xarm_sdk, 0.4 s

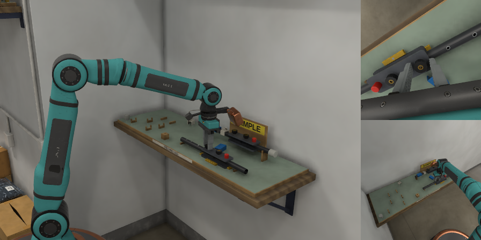R 559 -442 71, 0 0 -100, 63 78 0, 35. Camera -777 -1100 710, 81 48 -33, 51 -86 0
arm.set_servo_cartesian([558.6, -441.8, 70.7, 179.9, 0.1, 141.1])
arm.set_gripper_position(273)

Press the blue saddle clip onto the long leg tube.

arm.set_servo_cartesian([563.5, -444.0, 105.8, 178.2, 3.1, 144.8])
